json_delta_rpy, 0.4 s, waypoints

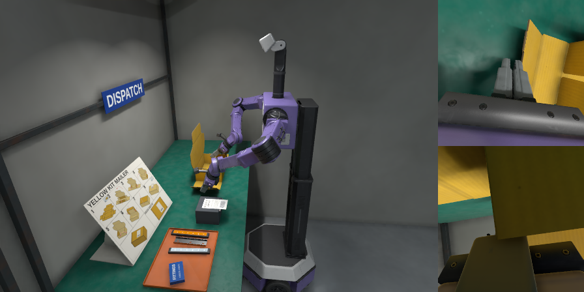R 455 -121 63, 77 0 -64, 0 100 0, 2. L 438 288 52, 46 -27 -85, -1 -96 29, 6. Base. Camera 162 1462 797, 14 -91 -38, -99 -14 -3

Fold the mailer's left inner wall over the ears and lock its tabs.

{"right": {"position": {"x": 1.9, "y": -0.7, "z": -11.3}, "rotation": {"roll": 0.0, "pitch": 0.4, "yaw": -0.3}, "grip": 0.00}, "left": {"position": {"x": 1.4, "y": -41.4, "z": 46.6}, "rotation": {"roll": -11.1, "pitch": -1.2, "yaw": 3.0}, "grip": 0.09}}
